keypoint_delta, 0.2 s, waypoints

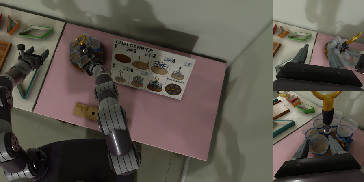R -289 1410 538, -55 59 59, 74 0 68, 66. L -491 1263 529, 15 64 76, 98 0 -19, 66. Base. Camera 1510, 0 97 25, 100 0 0

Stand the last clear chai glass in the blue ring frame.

R514465487497501495503501503 L500500500501500500502500501 B500500500
